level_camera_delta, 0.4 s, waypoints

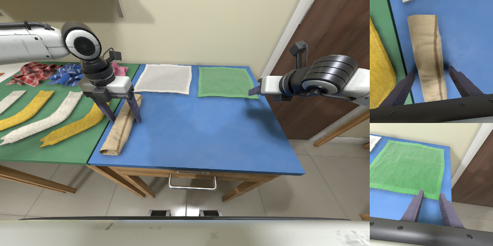R 297 325 417, 3 71 70, 100 0 -4, 41. L -224 362 308, -1 100 0, 100 1 -6, 90. Base. Head 0 52. Camera 1177, 0 78 62, 100 0 0

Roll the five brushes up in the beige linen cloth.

R500500500 L500500500500500500490 B500500500 E501500
